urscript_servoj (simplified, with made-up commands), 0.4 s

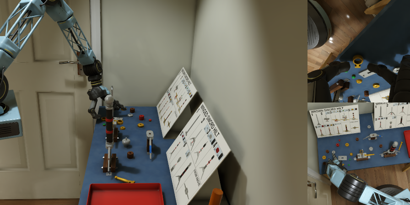R joints -42 44 -14 111 -18 29 29, 626 236 26, 14 -28 -95, 94 33 4, 44, tips 0 -35 158, 30 122 159, 0 33 161, -30 122 159. Torso joints 447. Camera 113 -1361 791, 42 82 -37, 90 -44 4
servoj([-0.7285, 0.7628, -0.2411, 1.9388, -0.3222, 0.5033, 0.5125])
rq_move(181)
set_thumb([0.000, -0.035, 0.158])
set_index([0.030, 0.122, 0.159])
set_middle([0.000, 0.033, 0.161])
set_ring([-0.030, 0.122, 0.159])
set_torso([0.447])

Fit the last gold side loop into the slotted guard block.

servoj([-0.7312, 0.7966, -0.2434, 1.9344, -0.3217, 0.4733, 0.5222])
set_index([0.030, 0.125, 0.157])
set_middle([0.000, 0.033, 0.160])
set_ring([-0.030, 0.126, 0.156])
